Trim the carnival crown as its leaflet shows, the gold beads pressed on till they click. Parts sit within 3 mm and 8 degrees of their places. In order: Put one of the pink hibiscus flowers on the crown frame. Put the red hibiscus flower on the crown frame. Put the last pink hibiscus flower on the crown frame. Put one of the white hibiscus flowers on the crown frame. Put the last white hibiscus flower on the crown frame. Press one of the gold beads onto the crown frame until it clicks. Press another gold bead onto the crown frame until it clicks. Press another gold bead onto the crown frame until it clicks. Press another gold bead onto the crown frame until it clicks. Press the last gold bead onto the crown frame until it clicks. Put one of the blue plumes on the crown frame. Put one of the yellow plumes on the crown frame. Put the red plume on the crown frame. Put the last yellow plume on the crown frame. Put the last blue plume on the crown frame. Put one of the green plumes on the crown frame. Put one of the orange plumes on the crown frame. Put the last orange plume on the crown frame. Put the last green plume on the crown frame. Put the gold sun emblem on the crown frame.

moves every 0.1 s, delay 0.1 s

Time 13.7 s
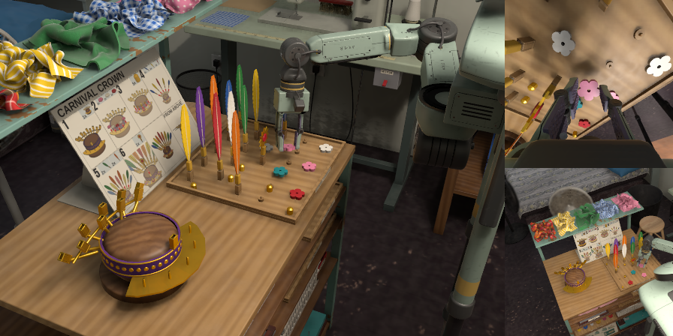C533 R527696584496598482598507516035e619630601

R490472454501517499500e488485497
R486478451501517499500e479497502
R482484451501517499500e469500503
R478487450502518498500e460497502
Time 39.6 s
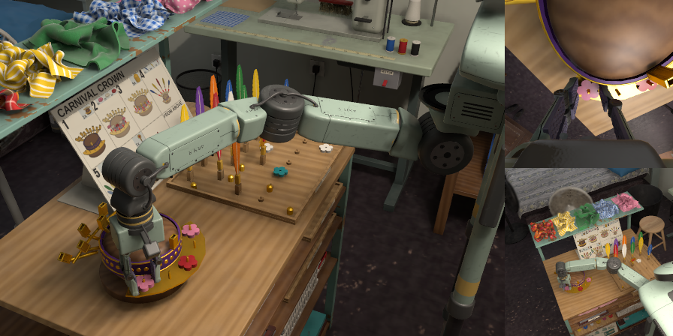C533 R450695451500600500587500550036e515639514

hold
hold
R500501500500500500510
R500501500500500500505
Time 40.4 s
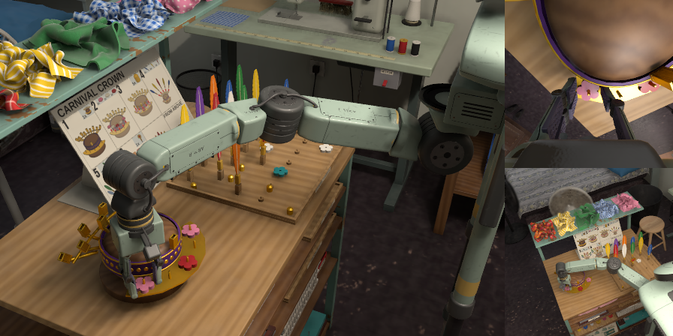C533 R450695451500600500587500550041e515639514

R501478502
R505469505500501500500
R510465511501502500500
R518465522502502500500
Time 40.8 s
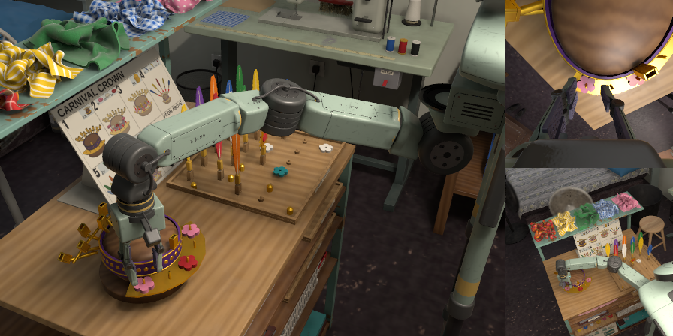C533 R452684453499600501587500549041e517633516

R527469533502503500500
R532478540502503500500
R534486545502504500500
R535493547502504500500
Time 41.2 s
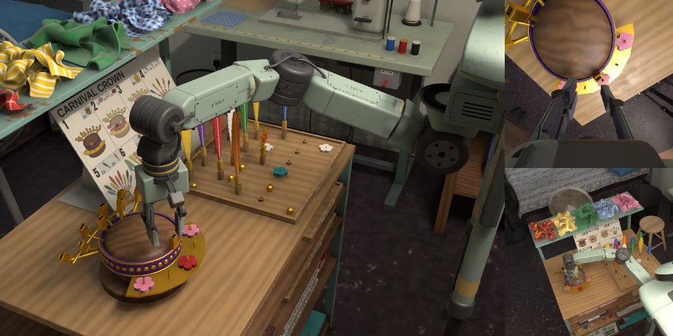C533 R465674469498600504589500545041e522624537

R536498549502503500500
R535501549502503500500
R533504550
R531506550501502499500
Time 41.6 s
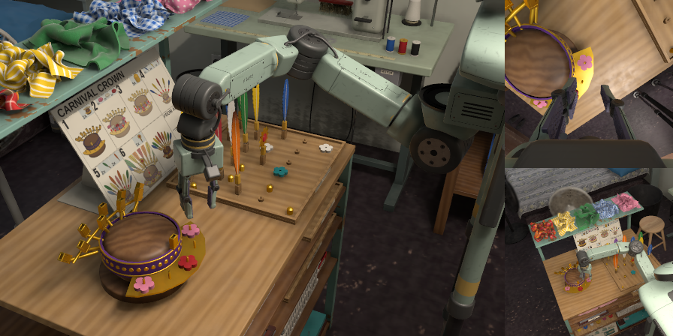C533 R479674489496600506591501541041e533621559

R529508551501502499500
R528509551e536499542
R528510551
R529511552
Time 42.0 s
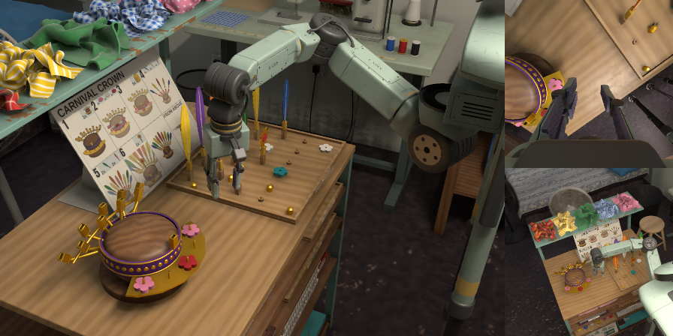C533 R491678510496600507592501540041e548621578

R529511551
R529510549501501499500
R531510549
R533509548
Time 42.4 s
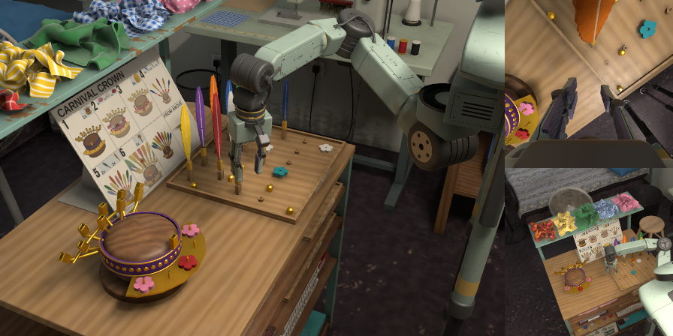C533 R503682531497600508592500539041e567624592

R534508548501501499500
R532508548
R531508550502501500500
R529507551502501500500
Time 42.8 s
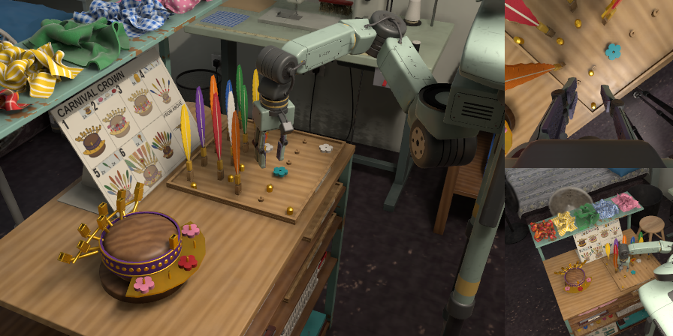C533 R516685551496600509593500538041e590629601

R527506553502502500500
R523506555
R518507555501501500500
R512509556501501500500
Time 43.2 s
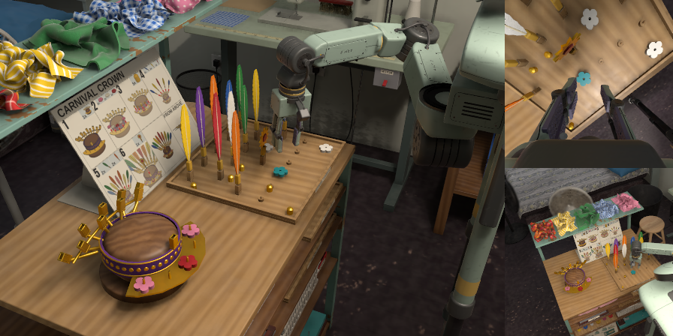C533 R526688574496599510593500536041e611635604

R505511556501502500500
R494513550502502500500
R484516541
R475517527502500501500
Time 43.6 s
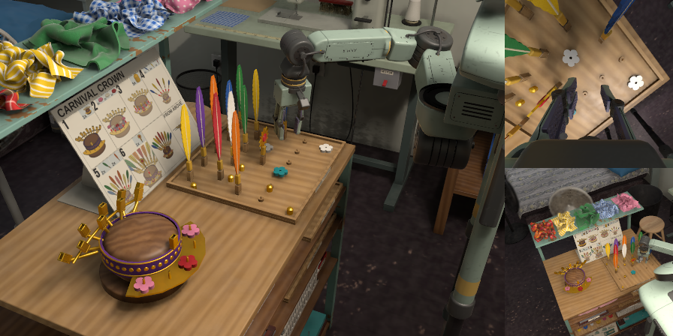C533 R525693595496599511594500534041e615640604

R471517515
R472514505502500501500
R477511500
R486506498
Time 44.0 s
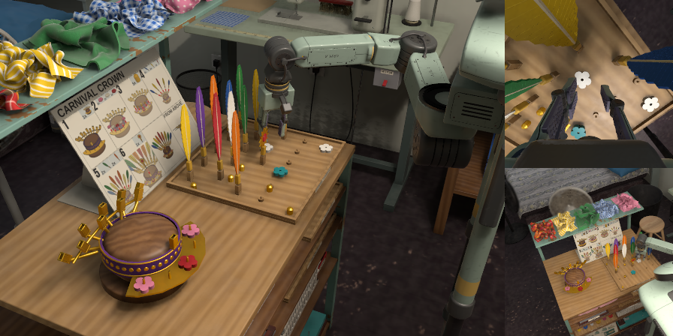C533 R514699599496599513594500534041e606642605

R494502499
hold
hold
hold
R499509500501500501507
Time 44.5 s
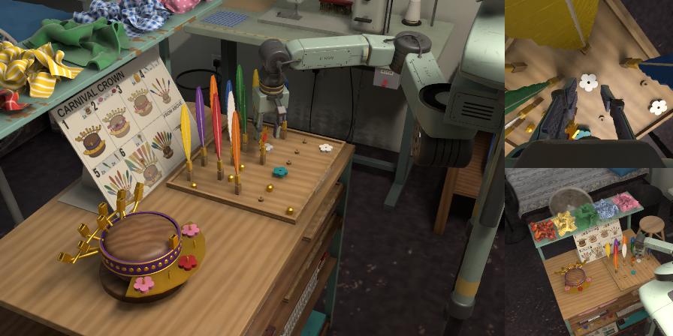C533 R513700598495599513594500534041e605643606

R498518501
R498521502
R499517503
R500510501
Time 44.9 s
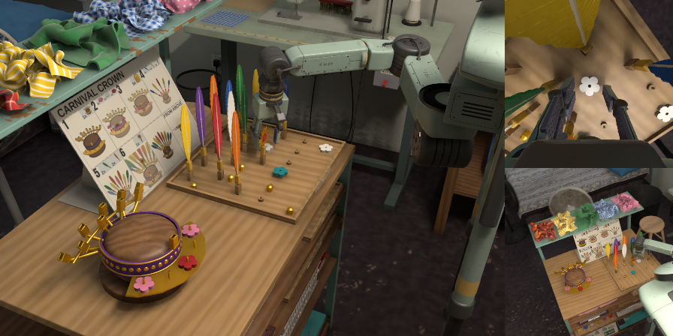C533 R512706599495599514594500534048e605646606

hold
R500500500
hold
R500500500500500500460
R500500500500500500460
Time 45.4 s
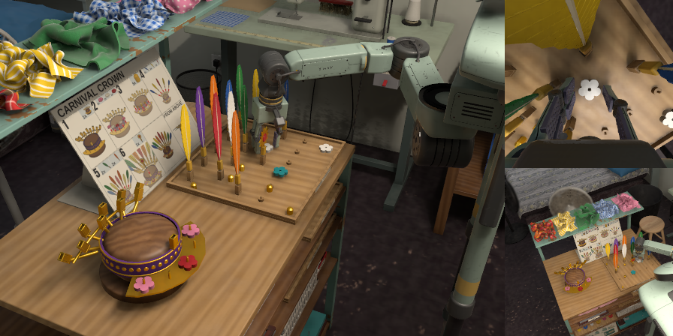C533 R512708599495599514594500534048e605646606

R500500500500500500460
R500500500500500500460
R500500500500500500464
hold
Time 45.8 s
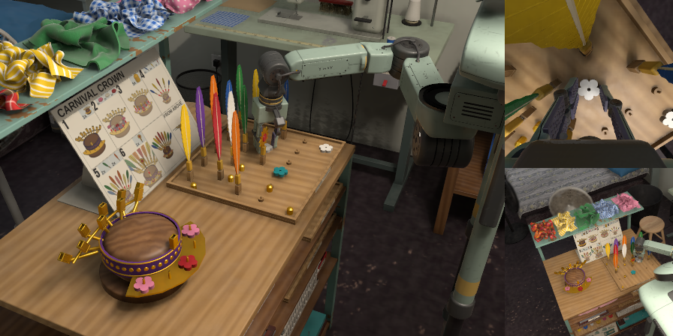C533 R512708599495599514594500534036e605647606

hold
hold
R500498500
R500490500
R500478499
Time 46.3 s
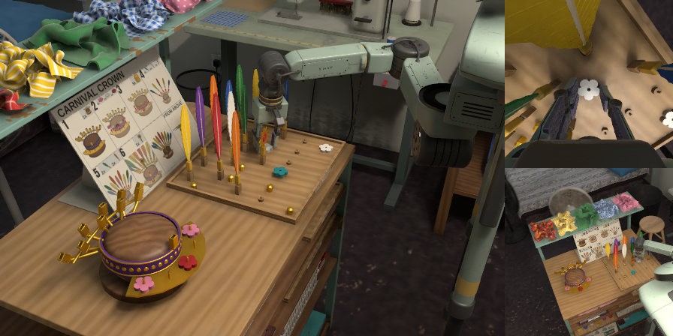C533 R512707599495599514594500534035e605646606

R500464498500499500500
R500455495500498500500
R499450489500496500500
R497450482500494499500
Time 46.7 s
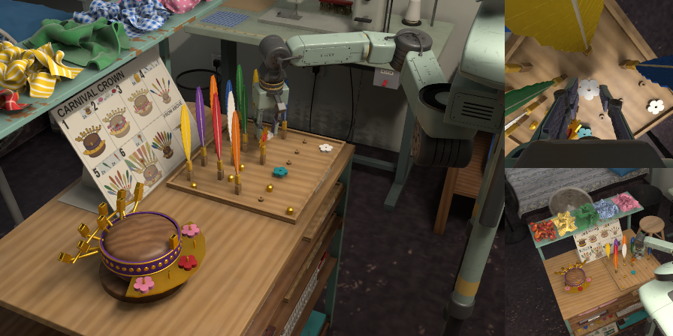C533 R512692598494599514593501536035e605637605

R496457473500492499500
R495465465500489499500
R495477455500485498500
R495486449499483498500
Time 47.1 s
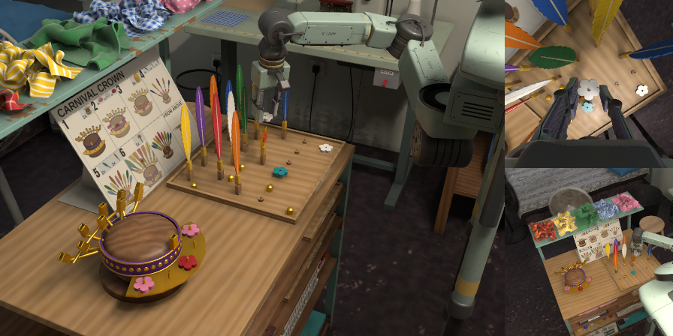C533 R511675586493599514588500548035e600629602

R497493444499481498500
R498498442499481498500
R497502442498481498500
R494503443498482498500
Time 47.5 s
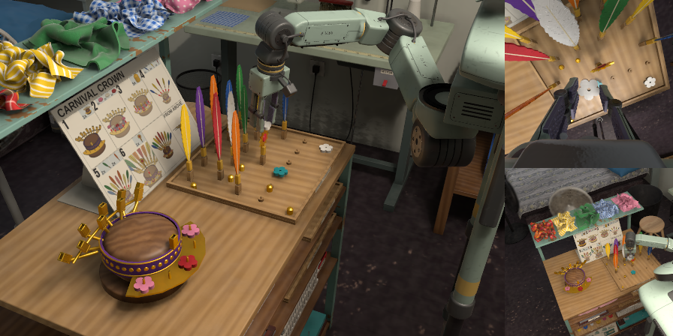C533 R510672562493599511572497570035e589627600

R489503444498482499500
R484502444499482500500
R479501447499484500500
R475501447499485501500
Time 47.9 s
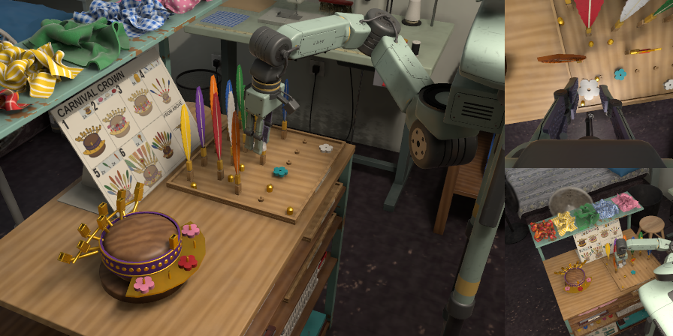C533 R505673539492599508552498586035e572625595

R473501449499486501500
R472502450499487502500
R471502450499488502500
R471504449500489502500
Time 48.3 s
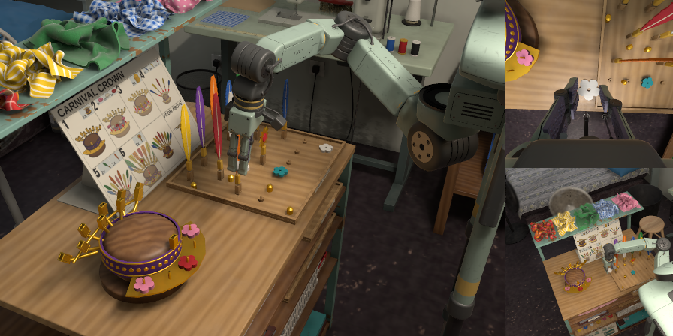C533 R494674518490599505534499594035e553625584

R472506449500490502500
R473508450499491502500
R474511451499492502500
R475514453499493502500
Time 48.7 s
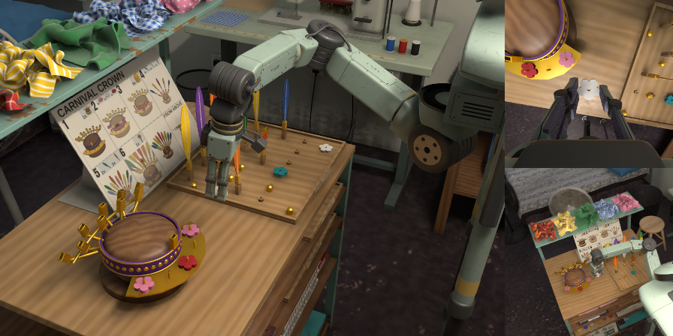C533 R482676497488599503520499598035e537626568

R478518459499494501500
R483521467499495501500
R489521480
R495518490500499501500
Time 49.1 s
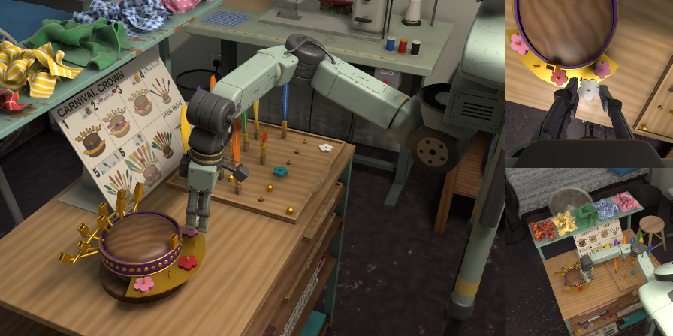C533 R474684480487599502512500599035e528630557

R498511498
R499504500
hold
hold
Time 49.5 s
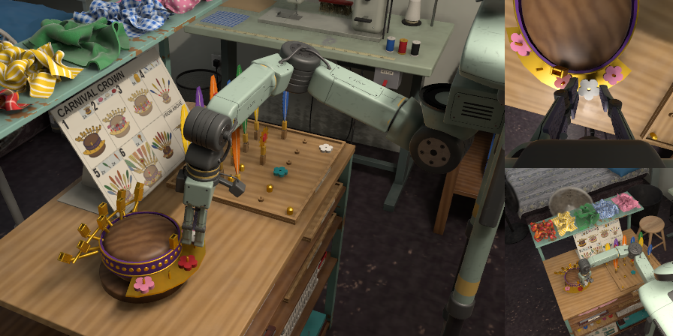C533 R473688479486599502512500599035e527631556

hold
R500502500500500501500
R499504500500499503500
R499505501501499504500
R499505501
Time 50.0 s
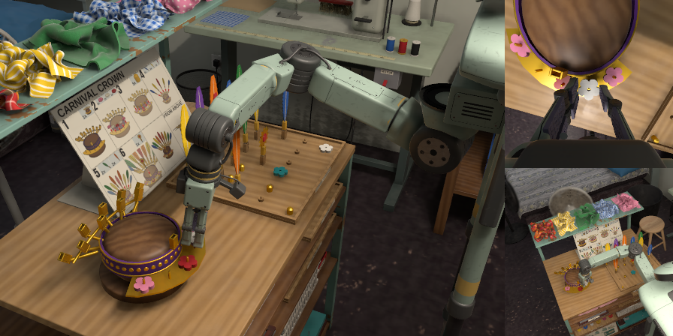C533 R473689479483599502511500599035e527631557

R500505500
R500506500
R499508500
R499506500
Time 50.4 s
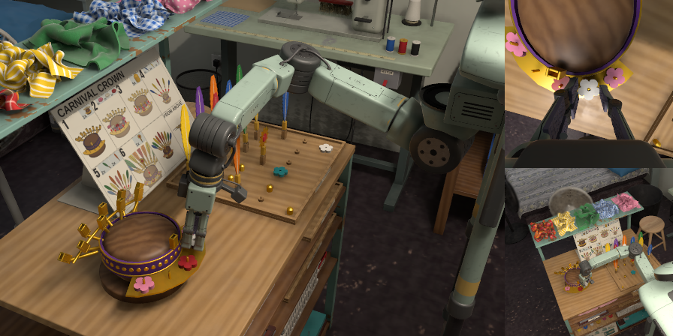C533 R473692479482598502511500599035e527632557

R499506500
R499506500
R499505500
hold
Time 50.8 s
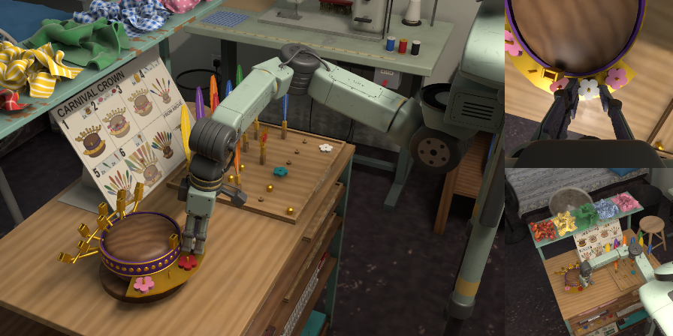C533 R473694479482598502511500599035e527633557

hold
hold
R499501501500500501510
R499501501500500501506
hold
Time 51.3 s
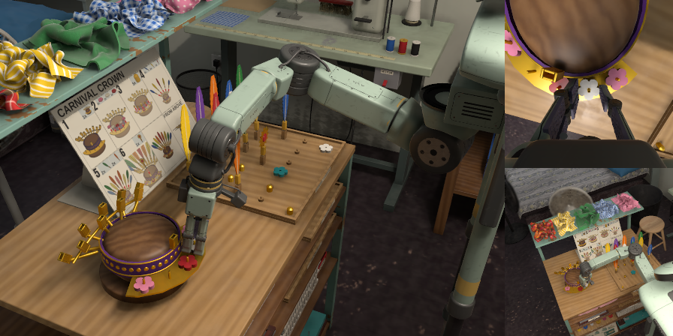C533 R473694480482598502511500599039e527633558

hold
R501497499
R501490500
R501485502
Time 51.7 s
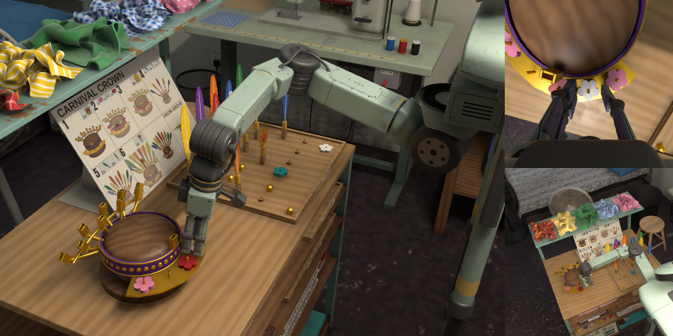C533 R473693479482598502511500599041e527633558

R503484505500501500500
R507485510
R513484519500501499500
R520485529
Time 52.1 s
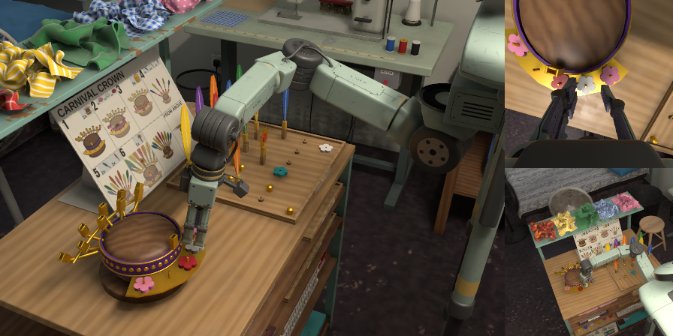C533 R475687482482598502512500599041e530629562

R527488539499502499500
R532493546499502499500
R533497548499502498500
R534501549500502497500
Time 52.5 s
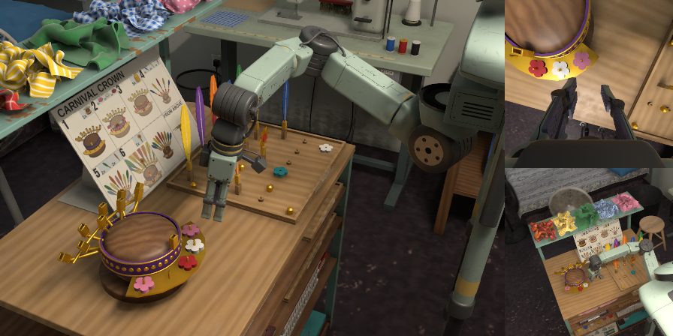C533 R486682499482598502514501599041e545628578

R533503549500503497500
R533506549500503498500
R533508549499504498500
R533510549499504497500
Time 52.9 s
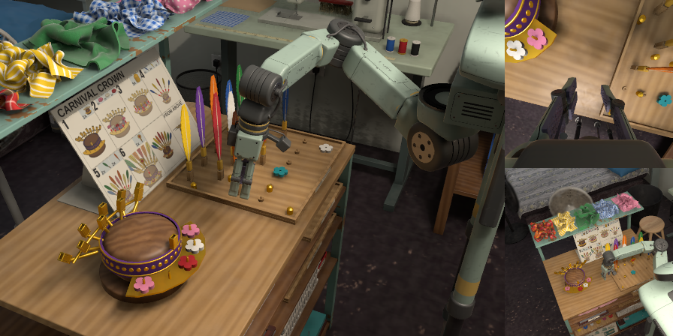C533 R500684519485599502518501598041e564631593

R533512549499504497500
R533513548500504497500
R533512548500504497500
R532511548500504497500
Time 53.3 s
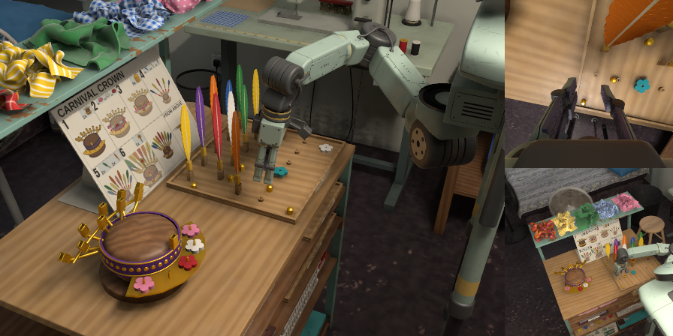C533 R514689539488599501523502597041e588638603

R532510548499505497500
R532509548499505497500
R533508548500505497500
R534509549500505497500
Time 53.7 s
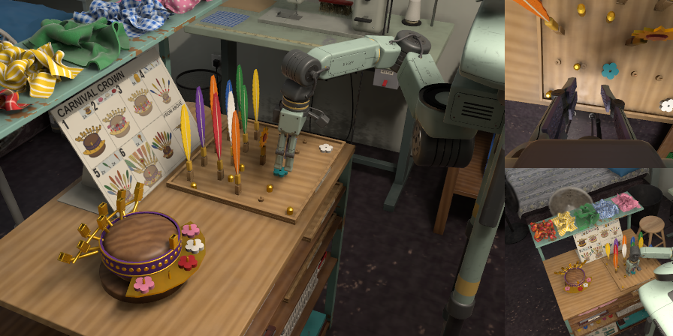C533 R527693559491600500530503595041e612644605

R533509548500505497500
R532509548500505496500
R532509548500505496500
R532509547500505497500
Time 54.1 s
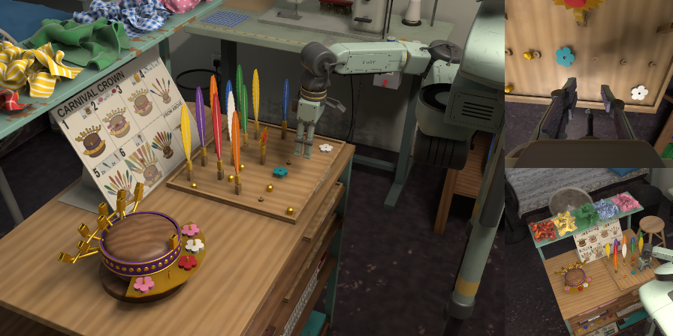C533 R541696579496600500537502593041e632649602

R531508544501505497500
R526506538501504497500
R519505528500503498500
R511503518500502499500
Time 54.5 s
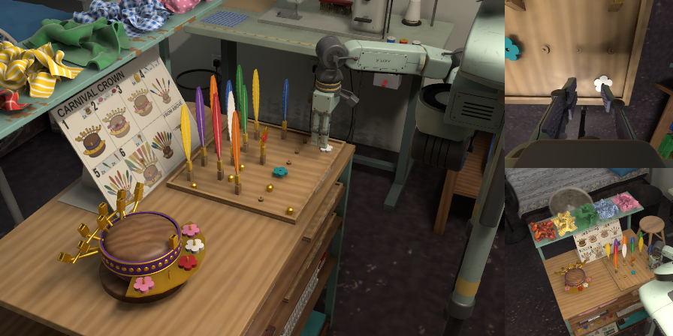C533 R553699597499600499542501591041e643652597

R505501508
R501500502
hold
hold
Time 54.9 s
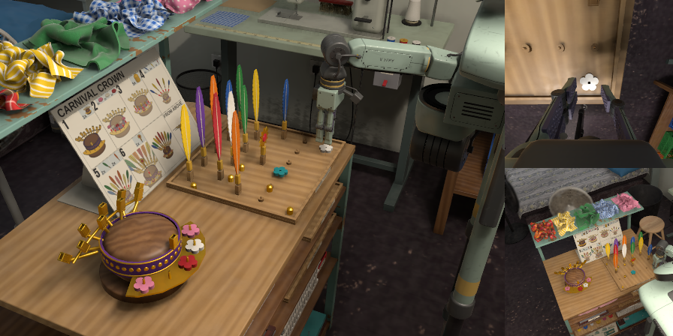C533 R555700600500600499544501590041e645652597

R500500500
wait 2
R500509500501500500507e501507500
R501518500e502514500
R501522499e503513500
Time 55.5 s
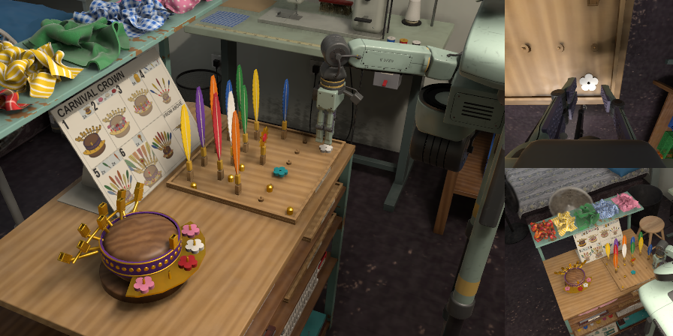C533 R555702600500600500543500590042e645655597

R500518500
R500510500
hold
hold
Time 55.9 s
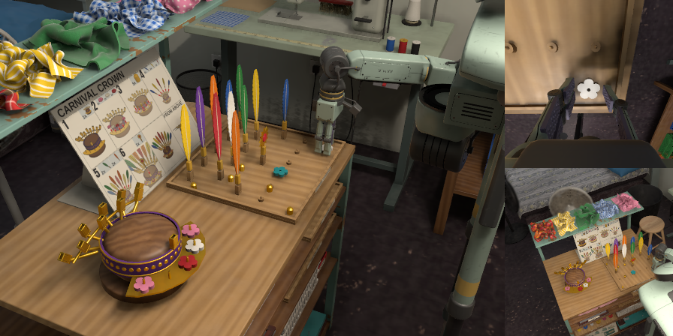C533 R555708600500600500544500590048e645657597

R500500500500500501460
R500500500500500501460
R500500500500500500460
R500500500500500500460
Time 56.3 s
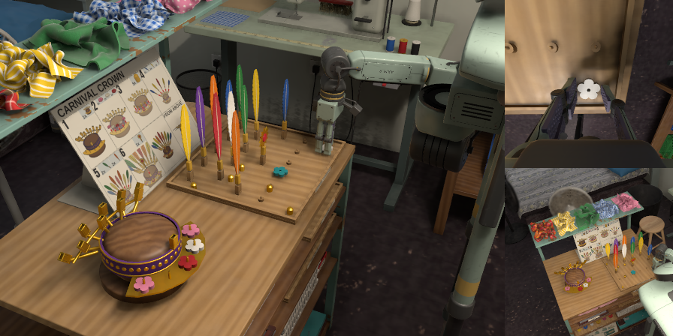C533 R555708600499600500544500590036e646657596

R500500500500500500464
hold
hold
hold
